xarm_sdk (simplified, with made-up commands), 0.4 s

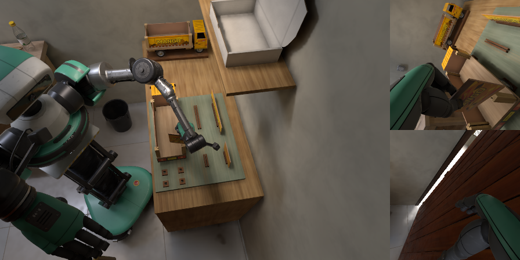R 492 -193 753, 0 0 -100, 100 0 0, 96, tips 15 -12 123, 21 106 124, 4 106 125, -13 107 122, -28 104 102. L 439 284 318, -41 -9 -91, 42 -90 -10, 0, tips 15 -39 125, 16 -52 126, 7 -44 66, -10 -42 58, -22 -41 53. Base. Camera 720 -154 1275, -22 45 -87, 88 47 2
right.set_servo_cartesian([491.9, -192.5, 753.0, -179.8, -0.1, 90.1])
right.set_gripper_position(850)
right.move_thumb(15.0, -12.0, 123.1)
right.move_index(21.1, 105.6, 124.2)
right.move_middle(4.0, 106.3, 125.3)
right.move_ring(-12.5, 106.7, 121.6)
right.move_little(-28.1, 104.4, 102.2)
left.set_servo_cartesian([439.1, 284.2, 317.7, -173.6, 24.2, 27.6])
left.set_gripper_position(0)
left.move_thumb(14.8, -38.6, 124.8)
left.move_index(16.5, -52.0, 125.7)
left.move_middle(6.7, -44.2, 65.6)
left.move_ring(-10.0, -41.7, 58.2)
left.move_little(-21.9, -40.9, 53.0)
base.move(0.0, 0.0, 0.0)

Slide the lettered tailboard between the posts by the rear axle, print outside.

right.set_servo_cartesian([492.0, -191.7, 753.2, -179.9, 0.0, 90.0])
left.set_servo_cartesian([383.0, 256.4, 297.5, -173.1, 25.3, 42.7])
left.set_gripper_position(3)
left.move_thumb(15.6, -47.7, 121.8)
left.move_index(17.6, -43.7, 122.9)
left.move_middle(6.7, -44.3, 65.6)
left.move_ring(-10.1, -41.2, 58.5)
left.move_little(-21.6, -40.9, 52.9)
base.move(0.0, 0.1, 0.0)
